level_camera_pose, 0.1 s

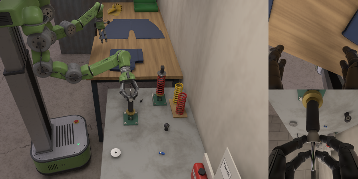R -12 853 989, 20 59 -78, 97 0 26, 22, tips 18 -18 146, 18 20 146, -18 6 142, -18 -7 142. L -277 878 1792, 0 100 0, 47 0 -88, 126, tips 18 74 147, 18 -74 147, -18 -74 147, -18 74 147. Base. Camera 1038, 1 63 78, 100 -1 0
R497713497520559422597500526022t500500500i500500500m500500500r500500500 L431719698500600500547500412126t500500500i500500500m500500500r500500500 B500500500

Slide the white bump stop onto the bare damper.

R497714497520559422597500526024t500499500i500501500m500501500r500499500
